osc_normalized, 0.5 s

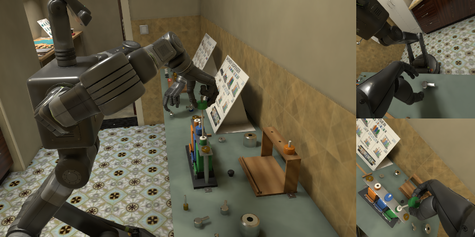R 439 -118 1111, 0 1 -100, 97 25 0, 26, tips 15 26 125, 24 67 125, 6 68 125, -10 43 56, -22 42 51. L 361 410 878, 0 0 -100, 82 57 0, 46, tips 15 -17 124, 24 -77 126, 6 -77 125, -10 -40 66, -21 -39 60. Base. Camera 315 -964 1470, 5 90 -43, 99 -8 -7

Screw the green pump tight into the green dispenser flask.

[-0.001, 0.000, -0.080, 0.000, 0.000, 0.000, 0.77, 0.000, 0.000, 0.000, 0.000, 0.000, 0.000, 0.000, 0.000, 0.000, 0.000, 0.000, 0.000, 0.000, 0.000, 0.000, 0.000, 0.000, 0.000, 0.000, 0.000, 0.000, 0.03, 0.000, 0.000, 0.000, 0.000, 0.000, 0.000, 0.000, 0.000, 0.000, 0.000, 0.000, 0.000, 0.000, 0.000, 0.000, 0.000, 0.000, 0.000]
